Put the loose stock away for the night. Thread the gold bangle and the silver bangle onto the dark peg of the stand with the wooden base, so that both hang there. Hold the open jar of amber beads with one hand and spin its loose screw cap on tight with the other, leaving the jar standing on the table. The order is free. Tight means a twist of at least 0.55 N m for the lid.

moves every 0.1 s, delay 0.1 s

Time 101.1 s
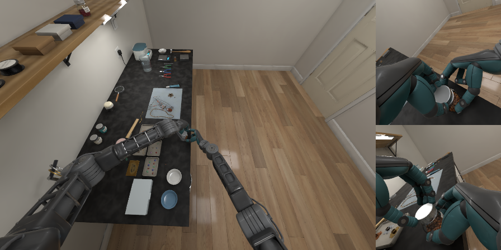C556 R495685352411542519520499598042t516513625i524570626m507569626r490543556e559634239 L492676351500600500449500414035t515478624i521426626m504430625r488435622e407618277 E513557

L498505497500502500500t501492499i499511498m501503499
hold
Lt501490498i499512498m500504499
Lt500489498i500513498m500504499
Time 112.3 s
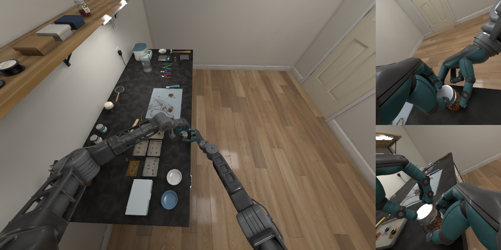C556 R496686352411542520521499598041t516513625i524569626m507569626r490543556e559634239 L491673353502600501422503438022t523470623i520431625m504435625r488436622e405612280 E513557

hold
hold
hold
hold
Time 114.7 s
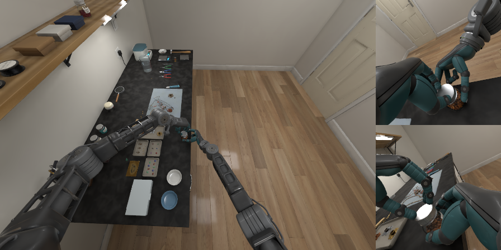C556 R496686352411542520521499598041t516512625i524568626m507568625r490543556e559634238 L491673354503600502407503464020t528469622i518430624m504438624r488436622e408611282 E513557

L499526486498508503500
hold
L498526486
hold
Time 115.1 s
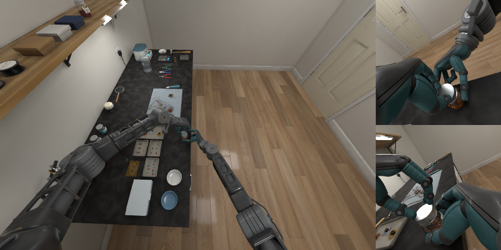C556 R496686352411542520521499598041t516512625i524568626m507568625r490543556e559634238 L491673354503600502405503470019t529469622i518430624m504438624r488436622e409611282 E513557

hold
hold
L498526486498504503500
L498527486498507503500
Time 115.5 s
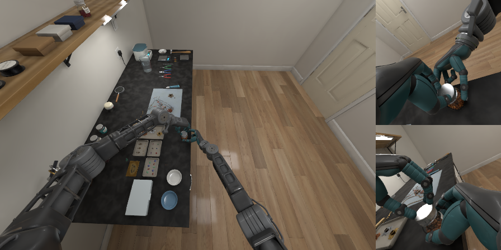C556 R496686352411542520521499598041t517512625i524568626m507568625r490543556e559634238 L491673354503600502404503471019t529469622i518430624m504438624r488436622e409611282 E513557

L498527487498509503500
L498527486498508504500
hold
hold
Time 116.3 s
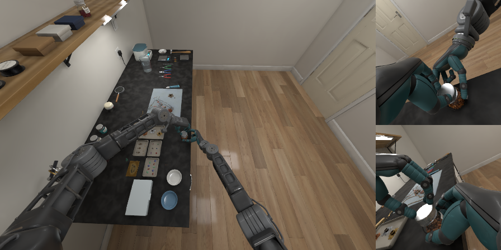C556 R496686352411542520521499598041t517511625i524568626m507568625r490543556e559634238 L491673354503600502403503478019t530468622i518430624m504439623r488436622e411611283 E513557

L498527486498509504500
L498527486
hold
hold
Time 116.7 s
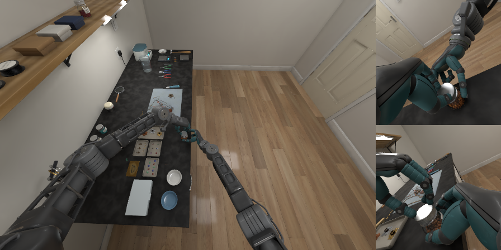C556 R496686352412542520522499598041t517511625i524568626m507567625r490543556e559634238 L491673354503600502401503484016t530467622i517429624m504444621r488436622e412611284 E513557

hold
hold
hold
hold
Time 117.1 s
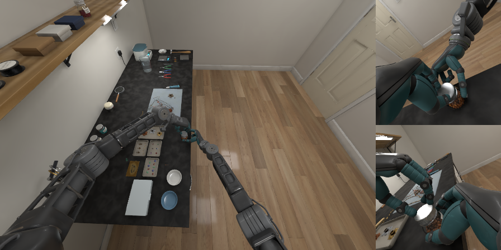C556 R496686352412542520522499598041t517511625i524568625m507567625r490543556e559634238 L491673354503600502401503485016t526467622i518429624m504444621r488436622e412611284 E513557

hold
hold
hold
hold
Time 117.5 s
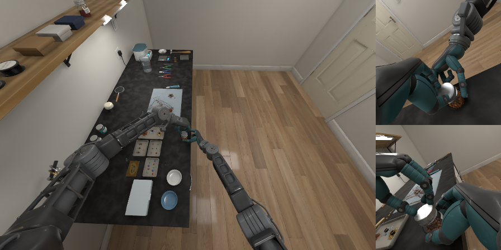C556 R496686352411542520521499598041t517511625i524568625m507567625r490543556e559634238 L491673354503600502401503485015t525467622i518429624m504444621r488436622e412611284 E513557

hold
hold
hold
hold
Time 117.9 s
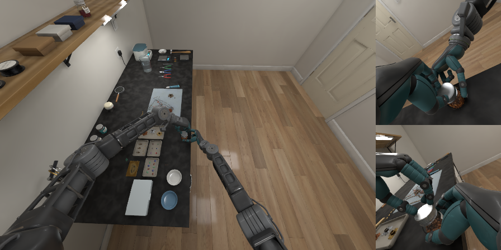C556 R496686352411542520521499598041t517511625i524568625m507567625r490543556e559634238 L491673354503600502401503485015t523466622i518429624m504444621r488436622e412611284 E513557

hold
hold
hold
hold
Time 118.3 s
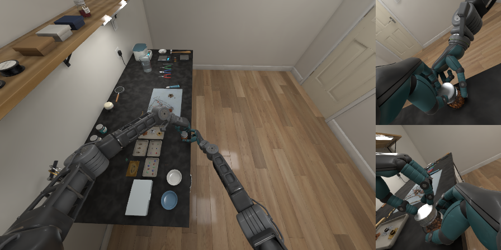C556 R496686352411542520521499598041t517511625i524568625m507567625r490543556e559634238 L491673354503600502401503485015t522466622i518429624m504444621r488436622e412611284 E513557

hold
hold
hold
hold
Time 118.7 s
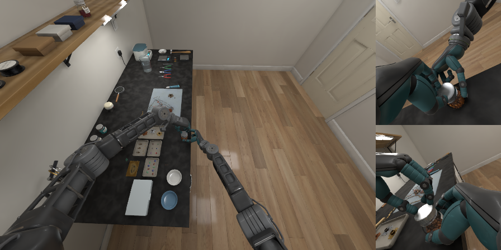C556 R496686352411542520521499598041t517511625i524568625m507567625r490543556e559634238 L491673354503600502401503485015t521466622i518429624m504444621r488436622e412611284 E513557

hold
hold
hold
hold
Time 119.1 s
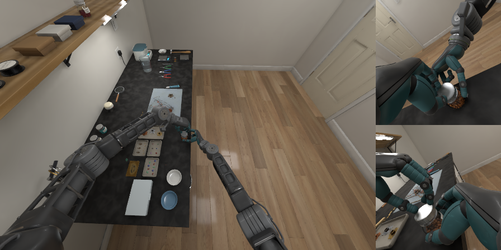C556 R496686352411542520521499598041t517511625i524568625m507567625r490543556e559634238 L491673354503600502401503485014t520466622i519429624m504444621r488436622e412611284 E513557

hold
hold
hold
hold
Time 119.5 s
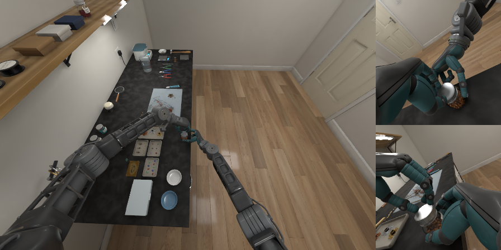C556 R496686352411542520521499598041t517511625i524567625m507567625r490543556e559634238 L492674354503600502401503485014t519466622i519429624m504444621r488436622e412611284 E513557

hold
hold
hold
hold
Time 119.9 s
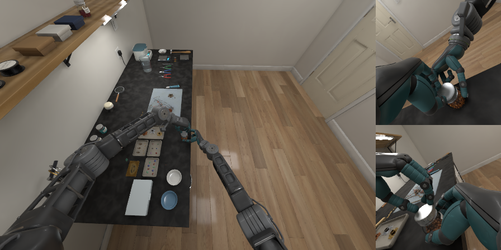C556 R496686352411542519521499598041t517511625i524567625m507567625r490543556e559634238 L492674354503600502401503485014t518466622i519429624m504444621r488436622e412611284 E513557

hold
hold
hold
hold
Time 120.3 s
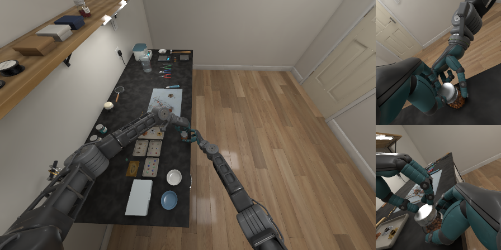C556 R496686352411542519521499598041t517511625i524567625m507567625r490543556e559634238 L492674354503600502401504485014t518466622i519429624m504444621r488436622e412611284 E513557

hold
hold
hold
hold
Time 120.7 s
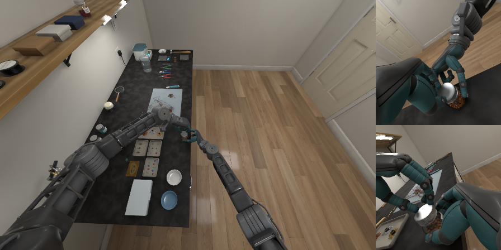C556 R496686352411542519521499598041t517511625i524567625m507567625r490543556e559634238 L492674354503600502401504485014t518466622i519429624m504444621r488436622e412611284 E513557

hold
hold
hold
hold
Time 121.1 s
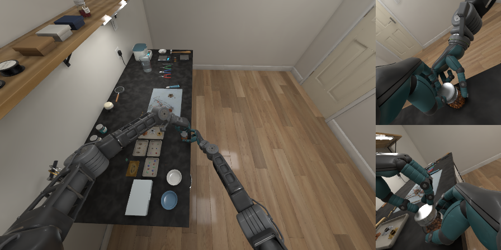C556 R496686352411542519521499598041t517511625i524567625m507567625r490543556e559634238 L492674354503600502401504485014t518466622i519429624m504444621r488436622e412611284 E513557

L498527486497504504500
L498527485497507504500
L498527484497509504500
L498528484497509504500
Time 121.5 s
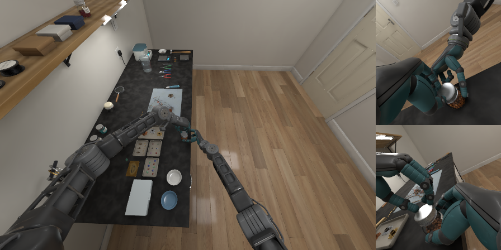C556 R496686352411542519521499598041t517510625i524567625m507566625r490543556e559634238 L492674355503600502401503490014t518466622i518430624m504444621r488436622e414611284 E513557

hold
L498528483497504504500
hold
hold
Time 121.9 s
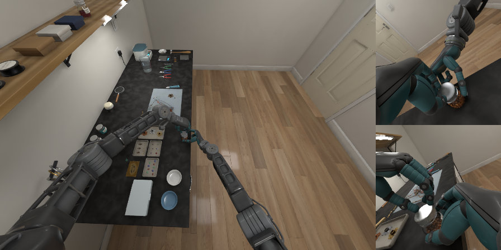C556 R496686352411542520521499598041t517510625i524567625m507566625r490543556e559634238 L492674355503600502400503495014t519466622i518430624m504444621r488436622e415611284 E513557

hold
hold
hold
hold
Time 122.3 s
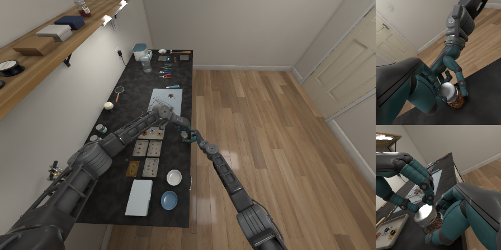C556 R496686352411542520521499598041t517510625i524567625m507566625r490543556e559634238 L492674355503600502400503495014t519466622i518430624m504444621r488436622e415611284 E513557

hold
hold
hold
hold
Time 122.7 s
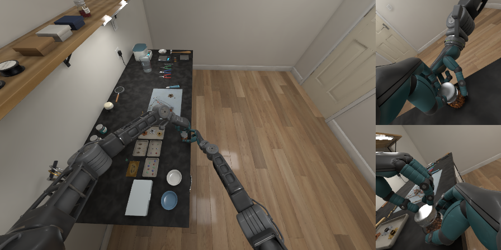C556 R496686352411542520521499598041t517510625i524567625m507566625r490543556e559634238 L492674355503600502400503495014t519466622i518430624m504444621r488436622e415611284 E513557

hold
hold
hold
hold
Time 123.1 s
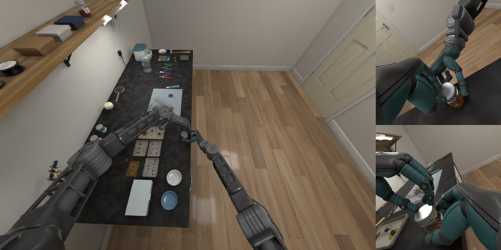C556 R496686352411542520521499598041t517510625i524567625m507566625r490543556e559634238 L492674355503600502400503495014t519466622i518430624m504444621r488436622e415611284 E513557

hold
hold
hold
hold
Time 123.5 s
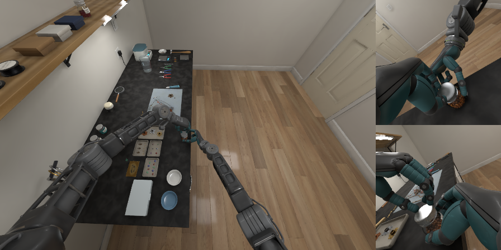C556 R496686352411542520521499598041t517510625i524567625m507566625r490543556e559634238 L492674355503600502400503495014t519466622i518430624m504444621r488436622e415611284 E513557

hold
hold
hold
hold
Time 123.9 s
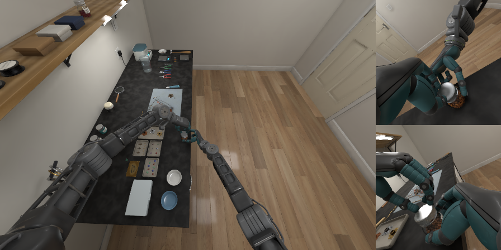C556 R496686352411542520521499598041t517510625i524567625m507566625r490543556e559634238 L492674355503600502400503495014t519466622i518430624m504444621r488436622e415611284 E513557

L496528485497500504500t499478491i502519496m500498501
L495528488497497504500t498485495i503515498m500496502
L494527490498496504500t498490497i503512498m500495502
L494527492498496504500t498493498i502510499m500495502
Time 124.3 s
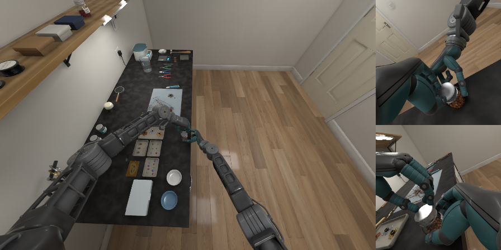C556 R496686352411542520521499598041t517510625i524567625m507566625r490543556e559634238 L492674355503600502400503491015t518466622i519430624m504441622r488436622e414611284 E513557

L493527494498496504500t499496499i501508499
L492527495498497504500t499498500i501507500m500498501e503502500
L493527496t499498500i501505500m500498501
L493526496499499504500t499499500
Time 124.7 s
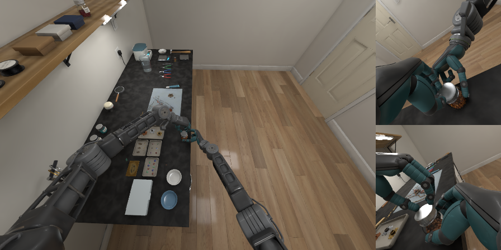C556 R496686352411542519521499598041t517511625i524567626m507567625r490543556e559634239 L492674356503600501401503485018t517467622i521431624m504437624r488436622e414610285 E513557

L494526494t498500500i500504500
L494526494t498500501
L494526494t498500501
Li499502501
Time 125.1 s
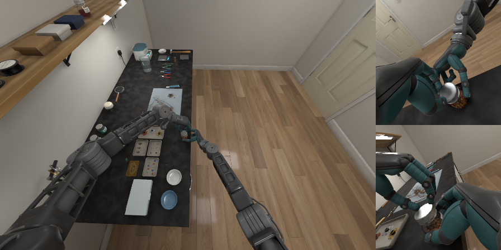C556 R496685352411542519521499598041t518511625i524568626m507567625r490543556e559634239 L492673357503600501401503485019t518468622i521432624m504436624r488436622e415610285 E513557

Lm500499500
hold
Lt498500501
hold
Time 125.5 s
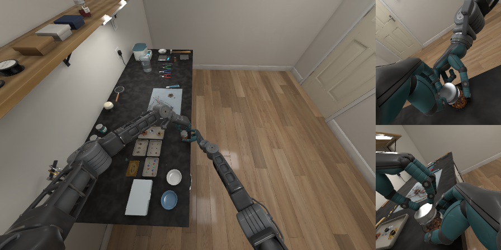C556 R496685352411542519521499598041t519511625i524568626m507567625r490543556e559634239 L492673357502600501401502485020t517468622i521432624m504435624r488436622e415610285 E513557

L493526493
Lt498502501i500500501m500498500r500498500
L493525493t498508502i500495502m500493501r500493500
Lt498513503i500492502m500490501r500489500
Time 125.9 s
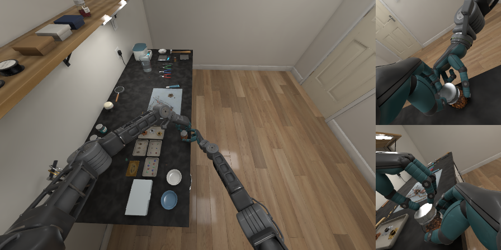C556 R496685352411542519521499598041t519511625i524568626m507567625r490543556e559634239 L492673357502600501401502485021t517469622i521433624m504434624r488435622e415610285 E513557

L493524493t497514503i500491502m500491501r500490500
Lt496517503i500492501
Lt497517503i500497500
Rt500549484i497476492 Lt499517503i500499500
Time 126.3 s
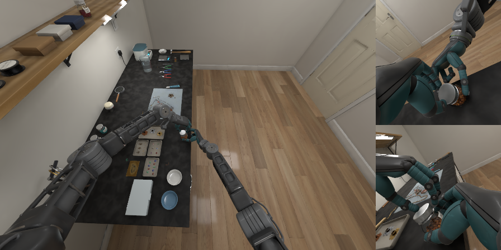C556 R495685353411542519521499598041t520512625i524569626m507567625r490543556e559634239 L491675357500600501401500484036t514475622i521423626m504424626r488424622e416610286 E513557

Lt501516503i500501500
Lt503515502
Lt504514502
Lt506509501
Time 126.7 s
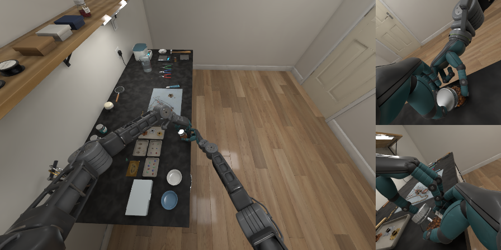C556 R495685352411542519521499598041t523513625i524570627m507567625r490543556e559634239 L491676357499600501401500485050t512489625i521423626m504425625r488424622e416610285 E513557

Lt502495500m500498501
Lt500490499
Lt499490499m499498501
Lm499498502
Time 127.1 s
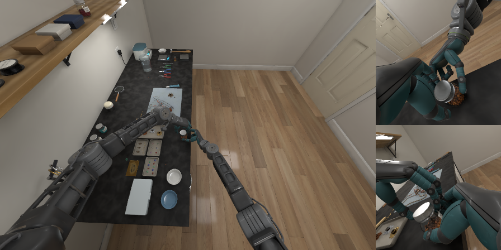C556 R496685352411541519521500598041t522513625i524570627m507567626r490543556e559634239 L491677356501600501401501485048t515486625i521424626m504424624r488424622e415611285 E513557

hold
Lt500499500m500497502
hold
Lm500497502
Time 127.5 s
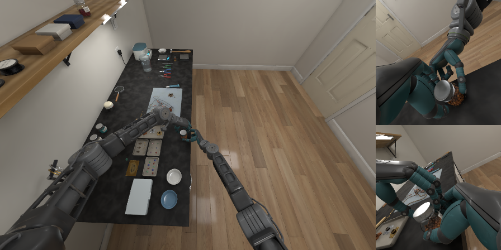C556 R496685352411541519521500598041t522513625i524570626m507567626r490543556e559634239 L491677356501600501401501485044t515483624i521424626m504425624r488424622e415611285 E513557

hold
hold
Lm499496503
hold
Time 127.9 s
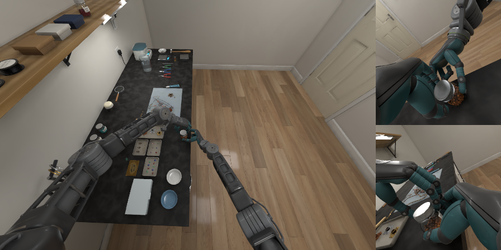C556 R496686352411541519521500598041t522513625i524570626m507567626r490543556e559634239 L491677356501600501401501485044t515483624i521424626m504424625r488424622e415611285 E513557

hold
hold
hold
hold
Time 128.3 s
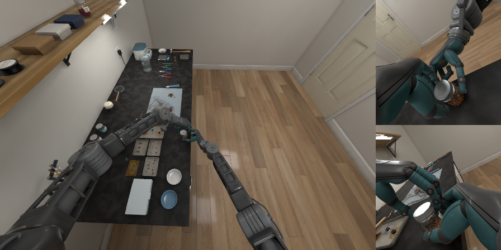C556 R496686352411541519521500598041t522513625i524570626m507567626r490543556e559634239 L491677356501600501401502485044t515483624i521424626m504424625r488424622e415611285 E513557

Lm500495502
hold
hold
hold
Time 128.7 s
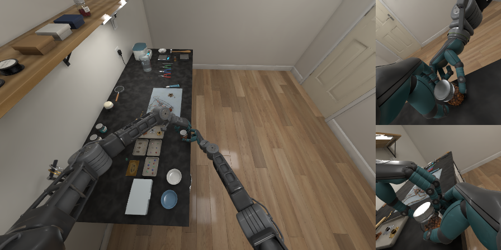C556 R496686352411541519521500598041t522513625i524570626m507567626r490543556e559634239 L491677356501600501401502485044t515483624i521424626m504424625r488424622e415611285 E513557

hold
hold
Lm500495501
hold
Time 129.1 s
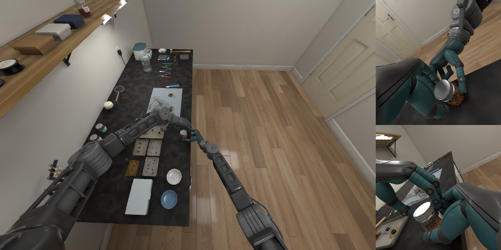C556 R496686352411541519521500598041t522513625i524570626m507567626r490543556e559634239 L491677356501600501401502485044t515483624i521424626m504424625r488424622e415611285 E513557

hold
hold
hold
Lm499495502
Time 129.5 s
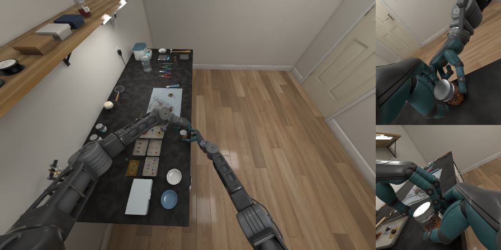C556 R496686352411541519521500598041t522513625i524570626m507567626r490543556e559634239 L491677356501600501401501485045t515483624i521424626m504423625r488424622e415611285 E513557

hold
Lt500502500i500498500m499492502r500497500
L498506497
L498503497
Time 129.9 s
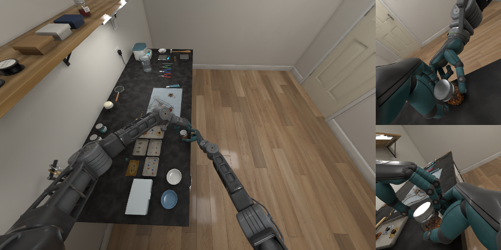C556 R496686352411541519521500598041t522513625i524570626m507567626r490543556e559634239 L491677356501600501401501485046t515484624i521423626m504423625r488422622e415611285 E513557

L499500497m500492503
L499497498
L500493499m500493502
L500489499
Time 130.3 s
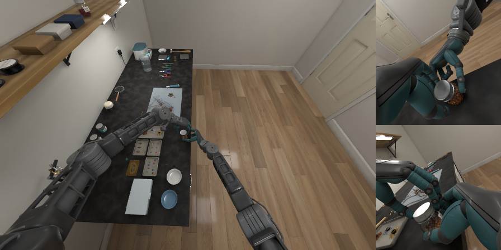C556 R496685352411541519521500598041t521513625i524570627m507567626r490543556e559634239 L490676355500600500401500484049t515485624i521421626m504420627r488421622e414610285 E513557

Rm498478491 L501487500m500496500
L500489500m500503499
L500494499m500506498
L499498499
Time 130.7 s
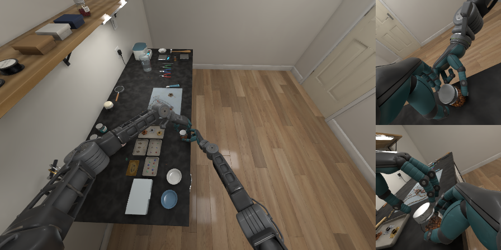C556 R496685352411542519520499598041t520513625i525570627m506567626r490543556e559634239 L490671355500600500401500485051t515485624i521421626m504417627r488421622e413608286 E513557

hold
hold
hold
hold
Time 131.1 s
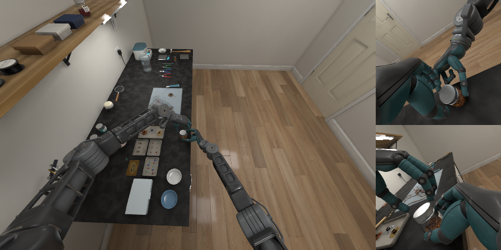C556 R496685352411542519520499598041t520513625i525570627m506567626r490543556e559634239 L490671355500600500401500485049t515485624i521421626m504421625r488421622e413608286 E513557

hold
hold
hold
hold
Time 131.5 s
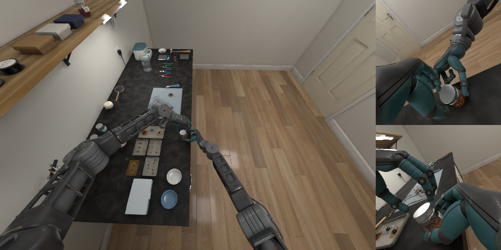C556 R496685352411542519520499598041t520513625i525570627m506567626r490543556e559634239 L490671355500600500401500485049t515485624i521421626m504421625r488421622e413608286 E513557

hold
hold
hold
hold
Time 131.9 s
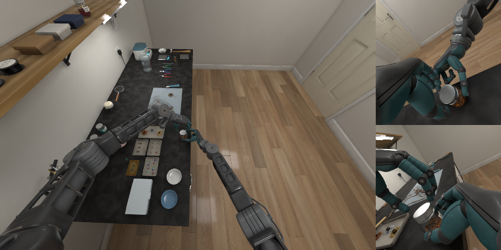C556 R496685352411542519520499598041t520513625i525570627m506567626r490543556e559634239 L490671355500600500401500485049t515485624i521421626m504421625r488421622e413608286 E513557

hold
hold
hold
hold
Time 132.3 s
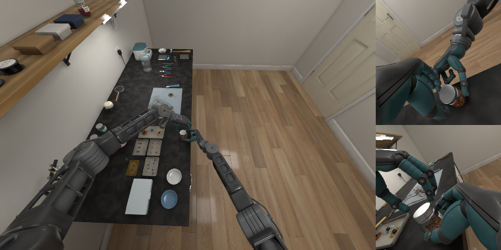C556 R496685352411542519520499598041t520513625i525570627m506567626r490543556e559634239 L490671355500600500401500485049t515485624i521421626m504421625r488421622e413608286 E513557

hold
hold
hold
hold
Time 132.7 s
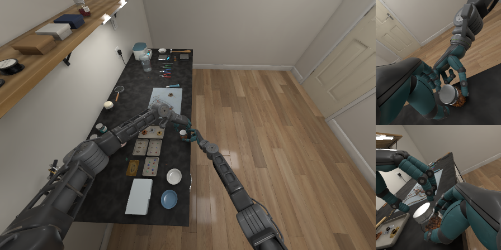C556 R496685352411542519520499598041t520513625i525570627m506567626r490543556e559634239 L490671355500600500401500485049t515485624i521421626m504421625r488421622e413608286 E513557

hold
hold
hold
hold
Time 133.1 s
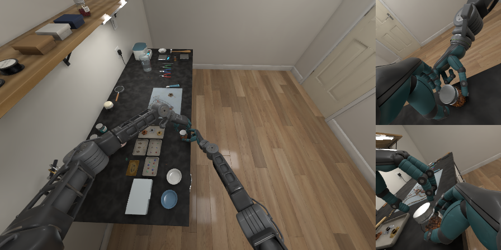C556 R496685352411542519520499598041t520513625i525570627m506567626r490543556e559634239 L490671355500600500401500485049t515485624i521421626m504421625r488421622e413608286 E513557

hold
hold
hold
hold
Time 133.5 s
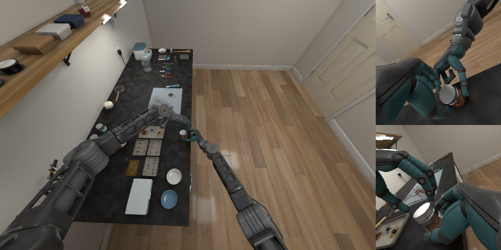C556 R496685352411542519520499598041t520513625i525570627m506567626r490543556e559634239 L490671355500600500401500485049t515485624i521421626m504421625r488421622e413608286 E513557

hold
hold
R500502499t500544487i497476493m499479491 L501500499500495500500t500499500i500501500r500502500
R500501499t497533493i498487496m500490495r500499503 L501500499500490500500t501491499i500505499m500503499
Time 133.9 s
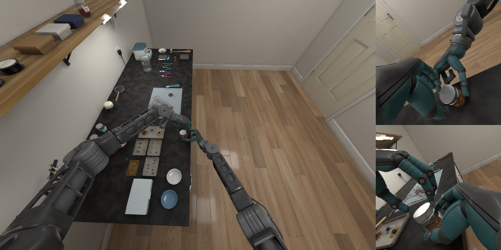C556 R496685352411542519520499598041t520513625i525570627m506567626r490543556e559634239 L490671355500600500401500484049t515485624i521421626m504421625r488421622e412608286 E513557

Rt495510499i499504499m500507499r500497506 L500501498500485500500t500498500i500502500m500503500
Rt495498499i499514499m500516499r500499507 L501501498500482500500t501490498i500506499m500504499
R500500500t496496499i500514499m500516499r500499506 L502500498501481500500t500503500i500499500m500501500
Rt498493499i499512499m500513499r500500505 L501500498501481499500
